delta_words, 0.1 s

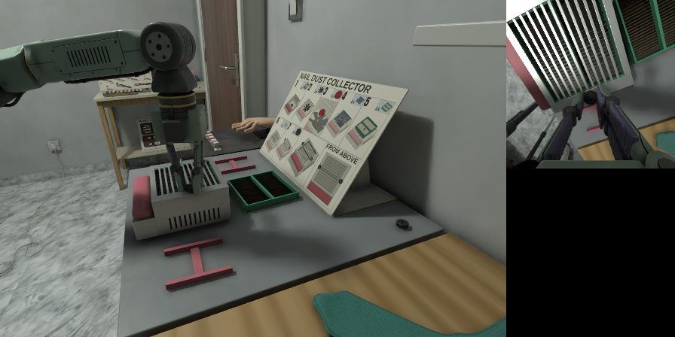R -132 252 478, 1 100 0, 100 -1 -4, 20. Base. Camera 362, -1 43 90, 100 3 0

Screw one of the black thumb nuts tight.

R right 0 cw 30 close 11 B500500500
